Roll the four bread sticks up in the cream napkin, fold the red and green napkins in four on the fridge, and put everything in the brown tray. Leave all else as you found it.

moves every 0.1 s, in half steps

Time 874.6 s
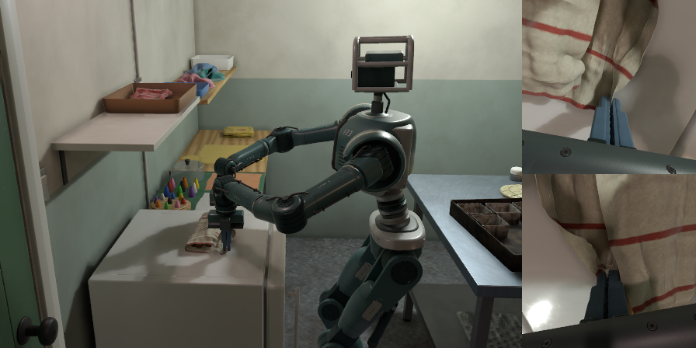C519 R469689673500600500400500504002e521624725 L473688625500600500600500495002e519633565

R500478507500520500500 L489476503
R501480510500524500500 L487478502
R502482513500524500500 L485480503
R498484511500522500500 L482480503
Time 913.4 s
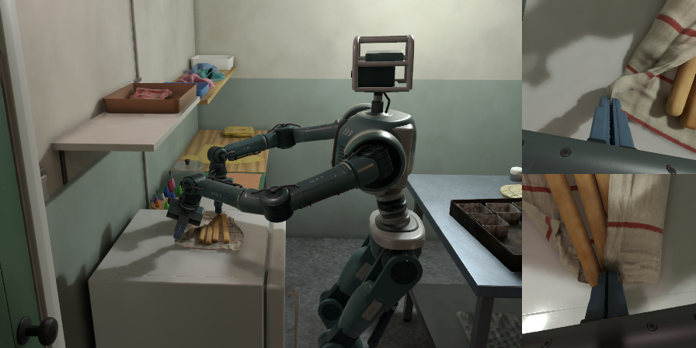C519 R460686693500599485400500503001e524624740 L431683636466592521594533504002e511632582

R500500500500500500507
R499496502
R496488502
R493480505
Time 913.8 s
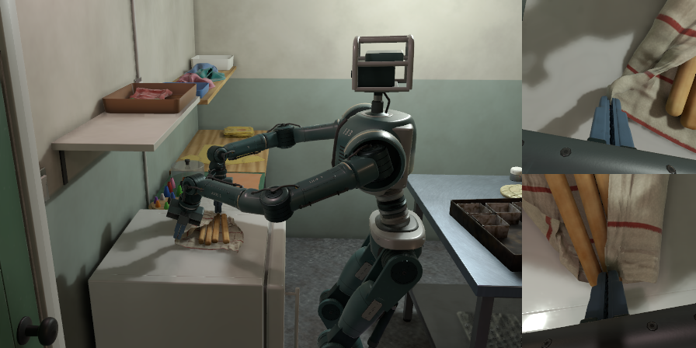C519 R460685694500599484400500503002e524624740 L431683636466592521594533504002e511632582

R490476506
R487476506499500502500
R486480508500500504500
R481480509500502507500
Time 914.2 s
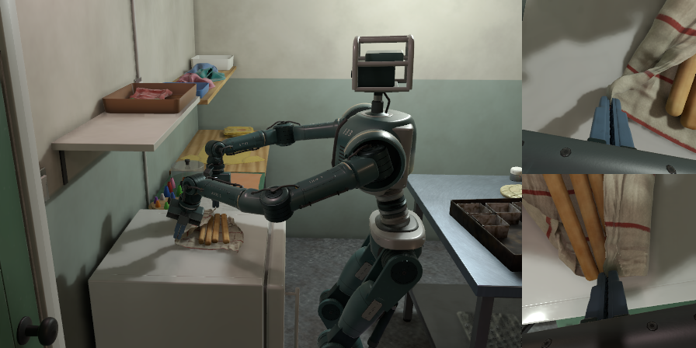C519 R457680695498599484400499503002e523621739 L431683636466592521594533504002e511632582

R476480509500502507500
R473482510501502510500
R473486510500502512500
R473490510500502512500
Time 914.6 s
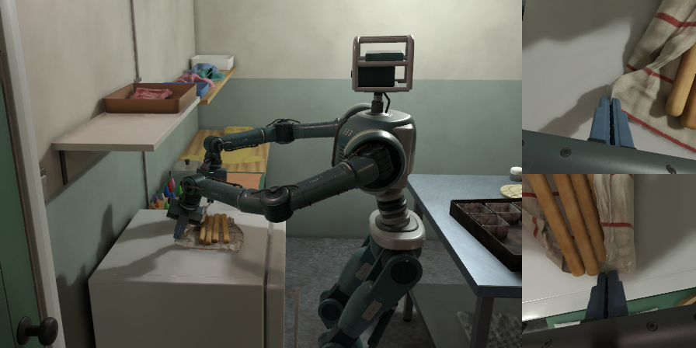C519 R452676697491598485400492504002e523619739 L431683636466592521594533504002e511632582

R472494509500502512500
R471500506501502514500
R468504507500502516500 L498502499
R468508507500502516500
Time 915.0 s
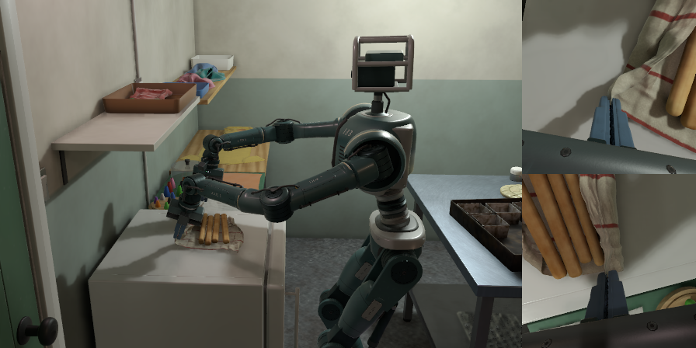C519 R445676699481597485402482506002e523619739 L431683636466592521594533504002e511632582

R468510507500504516500 L498502499
R472512504500504516500 L499502497
R474514505501502514500 L499504497
R475516504502502513500 L498504499
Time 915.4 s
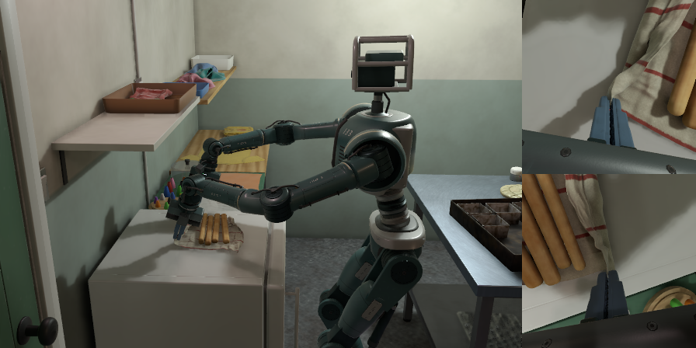C519 R439678700470594486405471508002e523621739 L430683635466592521594533504002e512633582

R477518503500502512500 L496506500
R480520502500502512500 L494508499499500502500
R480522502500502512500 L496510500
R484520500499500509500 L496508500
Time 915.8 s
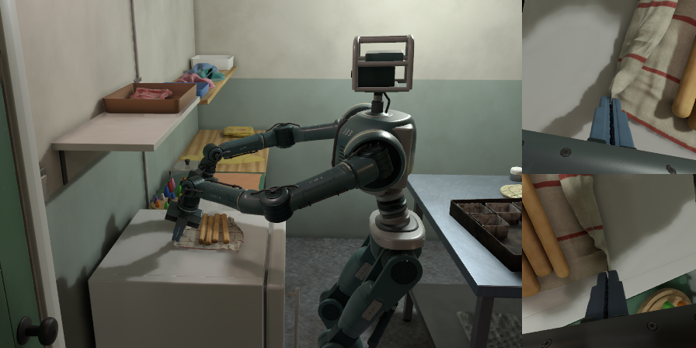C519 R434683701462592487408463509002e523624738 L429685635466592520594534504002e511633583

R490516501500500507500 L496506500
R496508500
L500502500501500503500
hold
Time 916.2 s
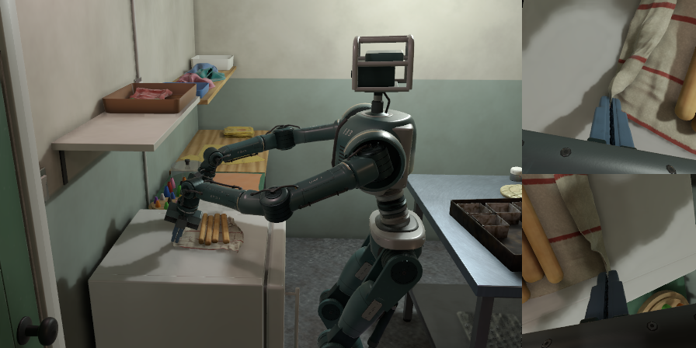C519 R433685701459590487409460509002e524625737 L429686635465591520594535504002e511633583

R500500500
L500500500500500500510
L500500500500500500507
L500502500500500500510
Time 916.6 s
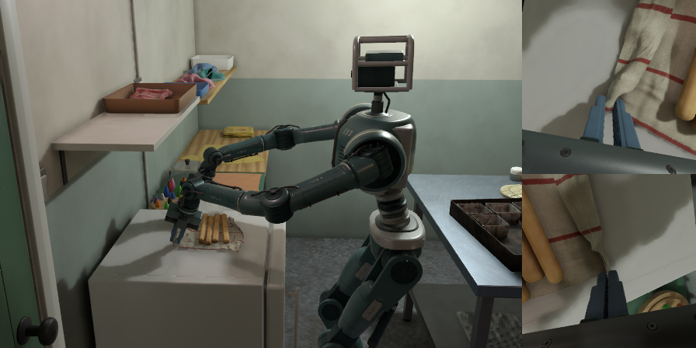C519 R433685701459590487409460509002e524625737 L429686635465591521593535504012e512634583

L501498498499500497500
L501492498499500497512
L500472496499500497500
L504456493500500496503
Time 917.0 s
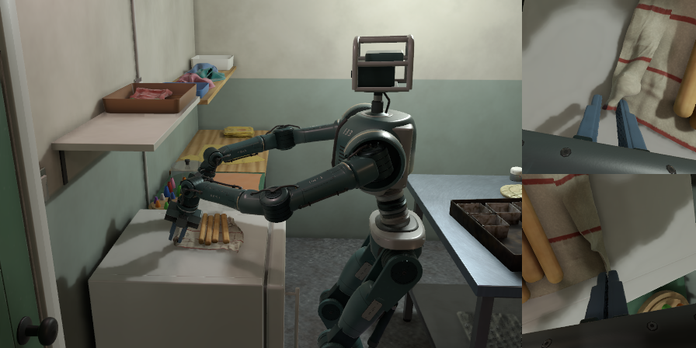C519 R433685701459590487409460509002e524625737 L429684635466592520594534504020e511632583

L509456493500500493500
L514470496496500491500
L525480501494500490500e496482495
L537486503493500489504e499484490
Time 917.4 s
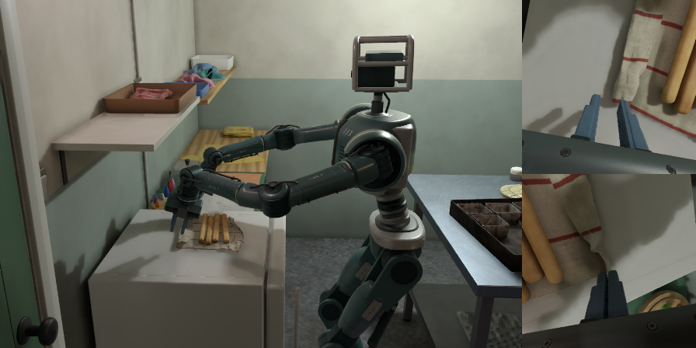C519 R433685701459590487409460509002e524625737 L432676634472594518596528504023e510628582

L549490503491498488500
L555492505491498488500
L558494508494498487500
L558496508494498487504
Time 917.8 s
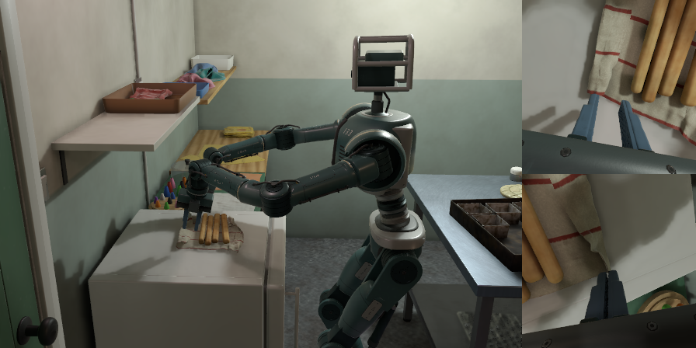C519 R433685701459590487409460509002e524625737 L444674635480597512598520503027e511627579

L555498509493498489500
L552500510493498489500
L548504512494498487500
L546506513494498487500
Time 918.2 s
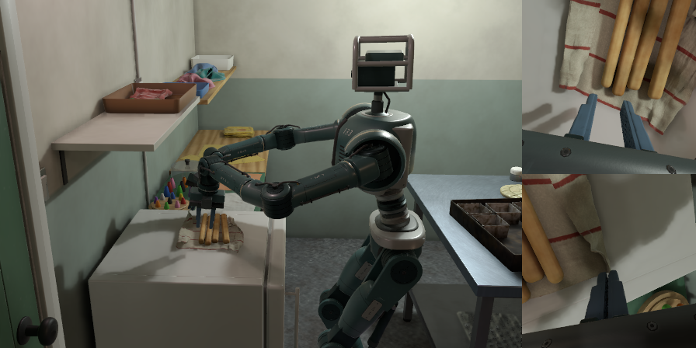C519 R433685701459590487409460509002e524625737 L455674637488599507599512504031e512628578

L545510515494498490500
L544512516494498490500
L543516518494496490500
L542518520494496490500
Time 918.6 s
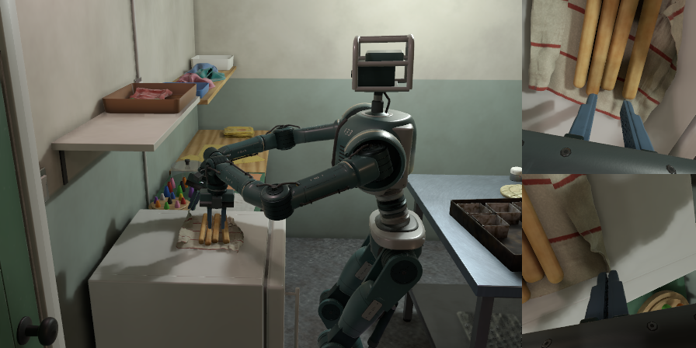C519 R433685701459590487409460509002e524625737 L464677641495600502600504506031e512630579

L535516516496498491500
L526512511497498494500
L513508505
hold
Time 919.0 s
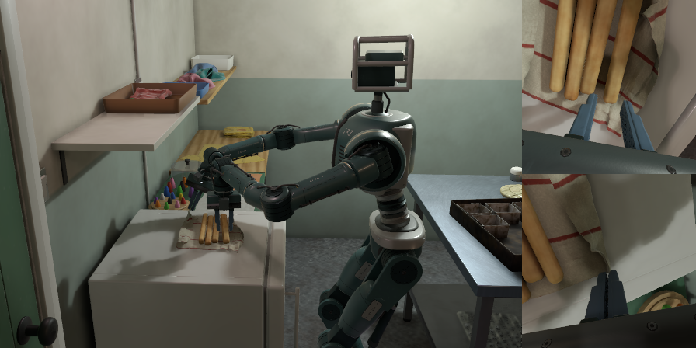C519 R433685701459590487409460509002e524625737 L470680643500600500600500508031e512631581

hold
L500504500
L502510501
L502514501
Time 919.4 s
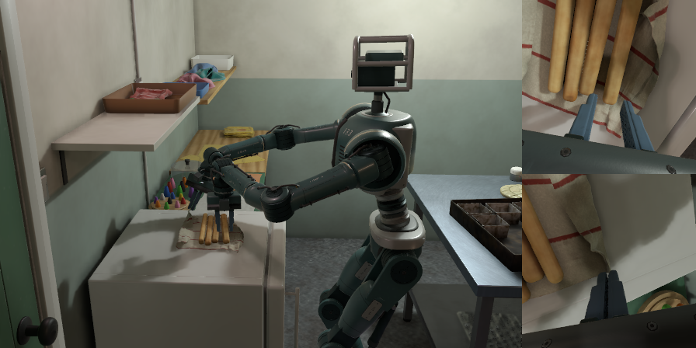C519 R433685701459590487409460509002e524625737 L470681643500600500600500508031e512632581

L502516501
L502518501e501502498
L502518501500498500497e501502498
L501514498
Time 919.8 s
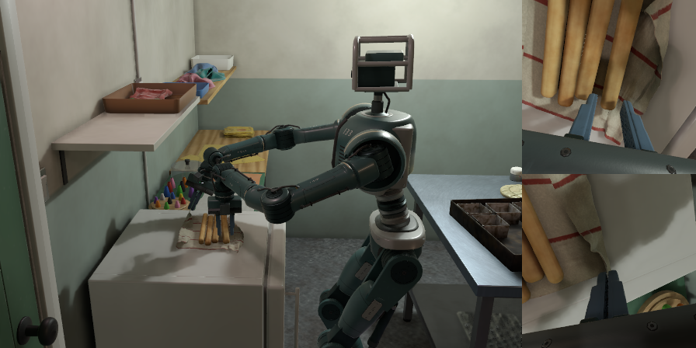C519 R433685701459590487409460509002e524625737 L471684643500600500600500508028e512633581

L501510498
L500506500
hold
hold
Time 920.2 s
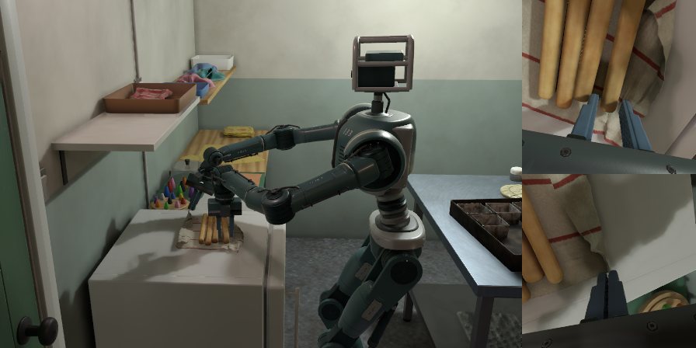C519 R433685701459590487409460509002e524625737 L471686643500600500600500509028e512634580

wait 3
L502502501
L503506499
L503510499
L503512499
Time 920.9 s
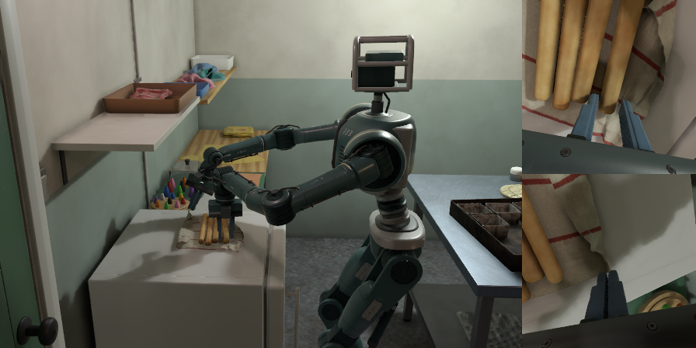C519 R433685701459590487409460509002e524625737 L471687643500600500600500509028e513634580

L500514500
L500514500
L500510500
L500506500
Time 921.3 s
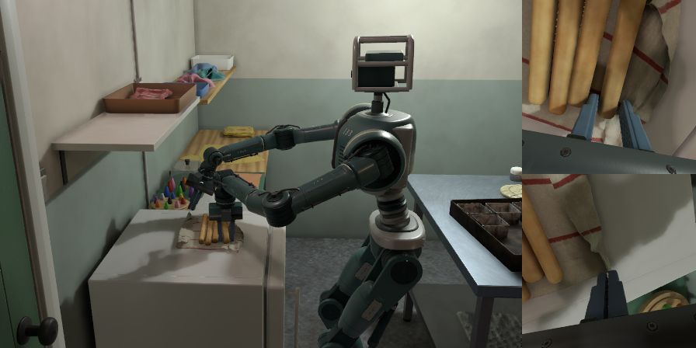C519 R433685701459590487409460509002e524625737 L471690643500600500600500509028e513635580

hold
L500502500
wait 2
L500500500500500500497
hold
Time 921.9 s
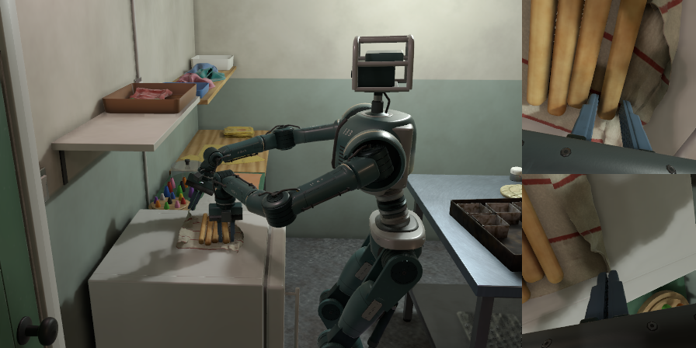C519 R433685701459590487409460509002e524625737 L471690643500600500600500509027e513636581

hold
L500500500500500500497
hold
L500500500500500500497
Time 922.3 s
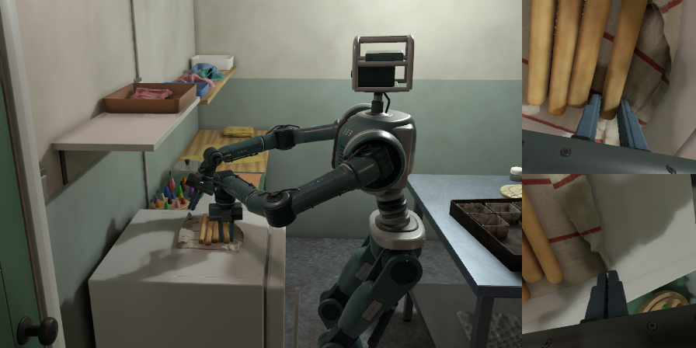C519 R433685701459590487409460509002e524625737 L471690643500600500600500509023e513636581

hold
L500500500500500500497
hold
hold
L500500500500500500497
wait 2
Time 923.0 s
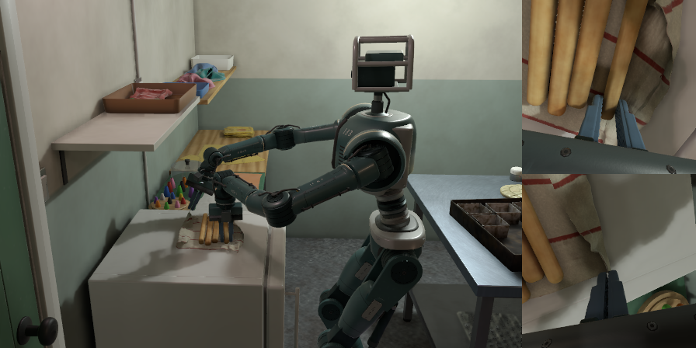C519 R433685701459590487409460509002e524625737 L471690643500600500600500509018e513636581

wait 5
L500496500
L500492500
L500488500
L500486500
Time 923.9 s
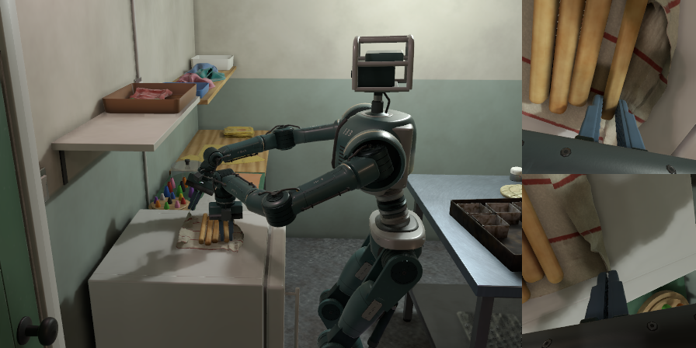C519 R433685701459590487409460509002e524625737 L471689643500600500600500509018e513635580

L500484500
L500484500
L500486500
L500486500
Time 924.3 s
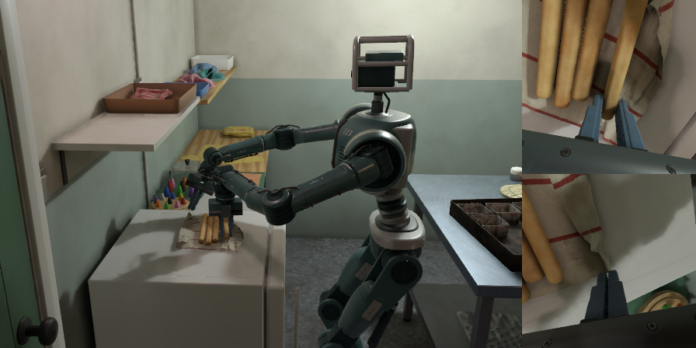C519 R433685701459590487409460509002e524625737 L471686643500600500600500509018e512634580

L499488502
L499492502
L500496500
hold
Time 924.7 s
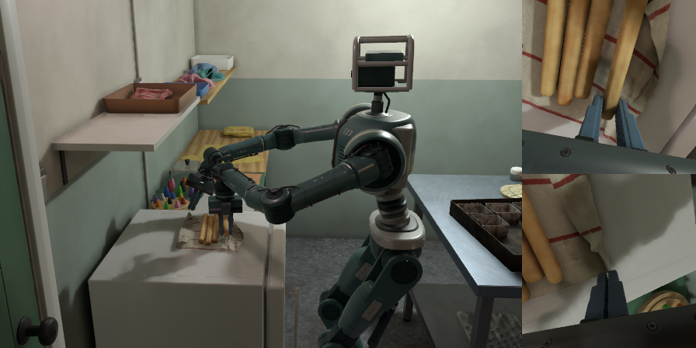C519 R433685701459590487409460509002e524625737 L471684643500600500600500509018e512633580

hold
hold
L496500500
L490498497500502500500
L486498496
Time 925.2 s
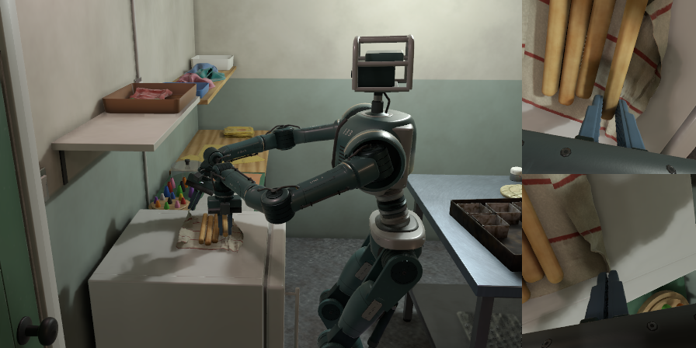C519 R433685701459590487409460509002e524625737 L470683643500600500600500508018e512633580

L482498494500502500500
L481498493500502500500
L481498493500502500500
L480500495500504500500
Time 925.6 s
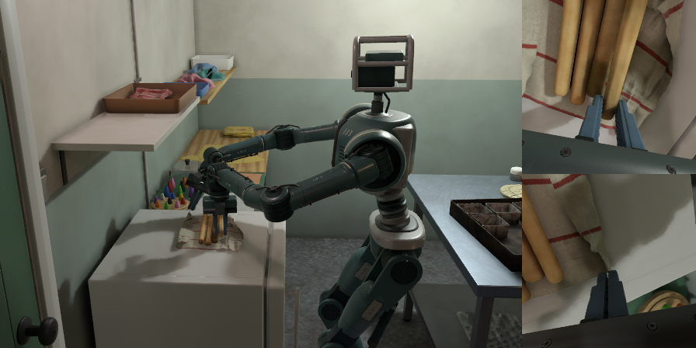C519 R433685701459590487409460509002e524625737 L466683642500600500600500506018e511632582

L480500495
L480502495
L480502495502502501500
L481504496502504501500
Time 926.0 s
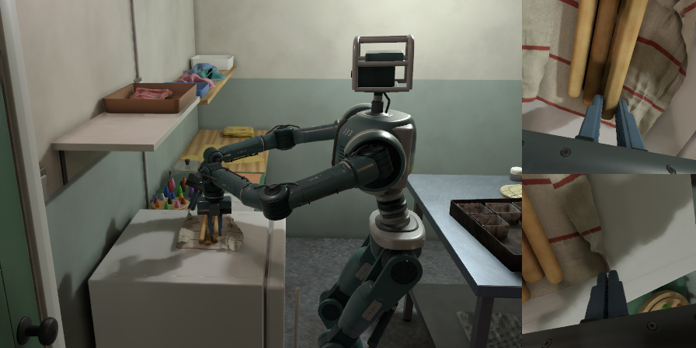C519 R433685701459590487409460509002e524625737 L462684641500600500600500505018e511631583

L481504496
L485504498
L489502498500502500500
L494500499
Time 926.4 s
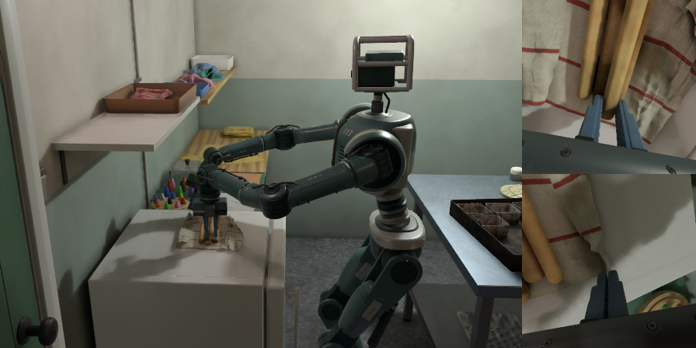C519 R433685701459590487409460509002e524625737 L459684640500600500600500503018e510631585

hold
hold
hold
L502504501500498500500
L502508501
